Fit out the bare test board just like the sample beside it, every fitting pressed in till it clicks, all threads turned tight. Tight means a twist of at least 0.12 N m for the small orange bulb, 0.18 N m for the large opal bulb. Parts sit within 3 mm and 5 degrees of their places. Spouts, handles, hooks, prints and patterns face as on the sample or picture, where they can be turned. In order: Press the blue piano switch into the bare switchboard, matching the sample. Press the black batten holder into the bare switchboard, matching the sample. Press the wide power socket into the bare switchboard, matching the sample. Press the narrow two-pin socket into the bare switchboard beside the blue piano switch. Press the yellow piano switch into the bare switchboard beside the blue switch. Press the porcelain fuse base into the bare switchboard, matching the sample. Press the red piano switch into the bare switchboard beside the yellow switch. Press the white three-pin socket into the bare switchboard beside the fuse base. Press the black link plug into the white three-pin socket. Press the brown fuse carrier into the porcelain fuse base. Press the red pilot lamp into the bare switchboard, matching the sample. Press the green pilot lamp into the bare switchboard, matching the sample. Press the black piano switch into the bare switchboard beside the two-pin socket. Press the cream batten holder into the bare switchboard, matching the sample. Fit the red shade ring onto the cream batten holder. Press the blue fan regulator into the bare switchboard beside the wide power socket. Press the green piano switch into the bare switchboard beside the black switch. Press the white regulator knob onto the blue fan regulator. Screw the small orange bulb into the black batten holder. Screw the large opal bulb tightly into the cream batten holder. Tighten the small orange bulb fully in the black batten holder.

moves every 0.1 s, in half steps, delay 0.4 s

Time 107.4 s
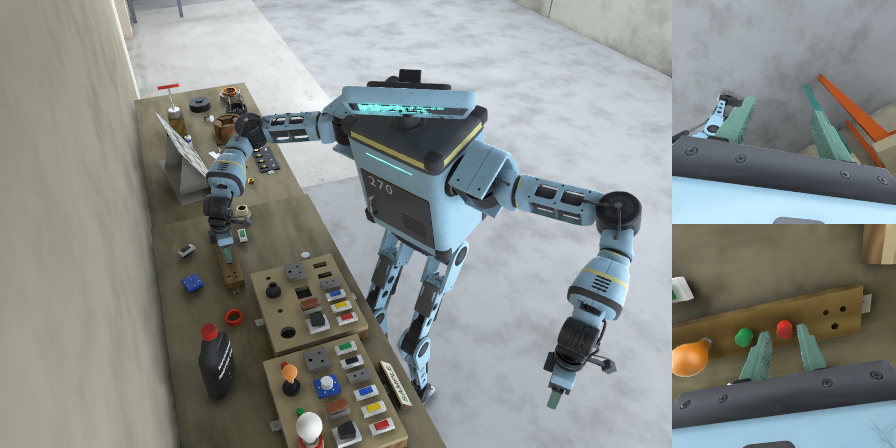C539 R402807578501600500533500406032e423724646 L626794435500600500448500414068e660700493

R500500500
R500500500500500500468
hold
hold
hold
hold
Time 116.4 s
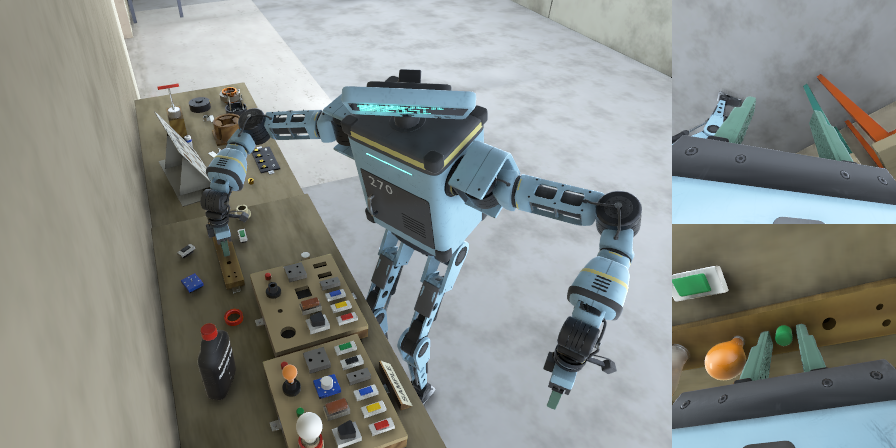C539 R398809591501600501533500406020e426724655 L626794435500600500448500414068e661701493

hold
R500480500
R502458497e500478507
R513434482
R526424467500500500500
R540430447
R550444430
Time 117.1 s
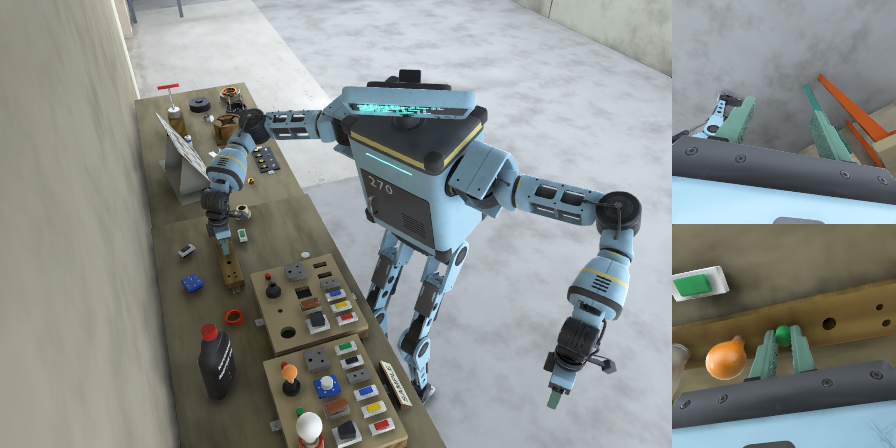C539 R398806591501600501533500406018e426722656 L626794435500600500448500414068e661700493

R557458420
R558470418
R559476417e489492433
R562482416e490492427
R563486415e494496422
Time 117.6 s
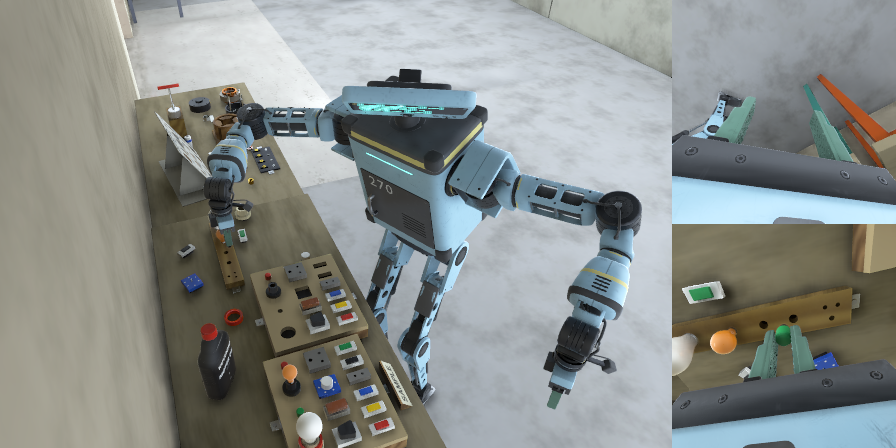C539 R409788576501600501533501406018e423718649 L626794435500600500448500414068e661700493

R561492414497500500500e498502420
R560496412497500500500
R562502416
R562508416
R560512415
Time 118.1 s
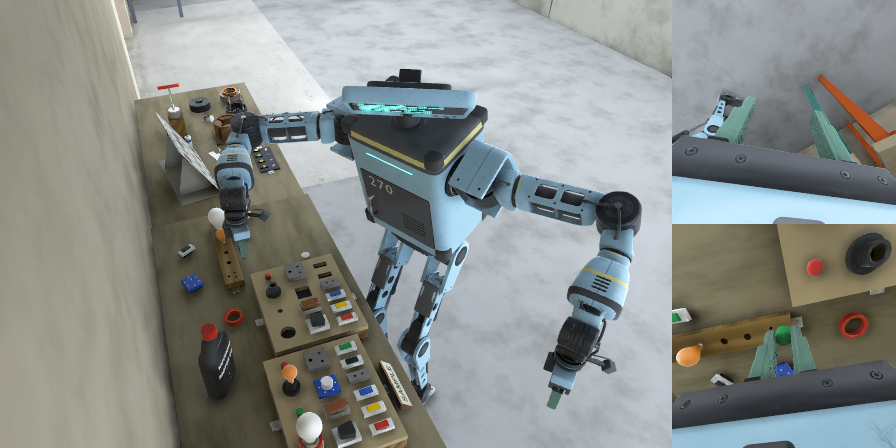C539 R425784553501600501533500406018e421717629 L626794435500600500448500414068e661700493

R559520417
R560526420
R553538429e533518423
R542546441
R525544464
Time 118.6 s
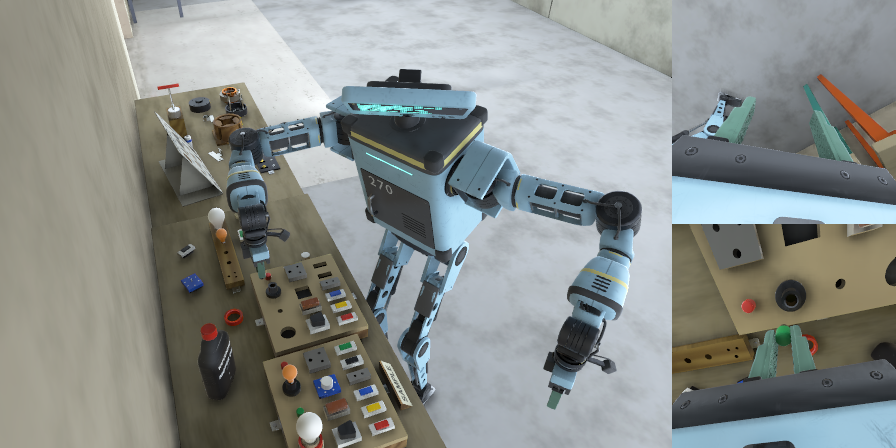C539 R441786530501600501533500406018e426720605 L626794435500600500448500414068e660700493

R512536484
R502520497
hold
R500500500
hold
